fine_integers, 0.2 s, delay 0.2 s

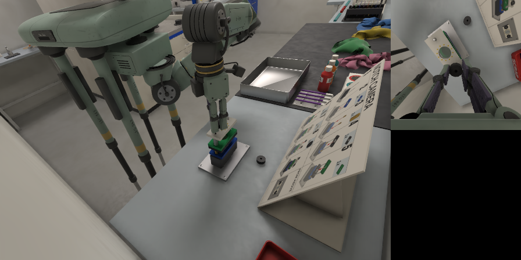R 518 -153 195, 0 0 -100, 75 -66 0, 26. Base. Camera 722 -529 532, -46 62 -64, 86 48 -16
51830,-15312,19480,28626,12941,4,2618,0,0,0

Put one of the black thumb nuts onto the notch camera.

50999,-15145,18005,26982,16080,66,2151,-7,3,0
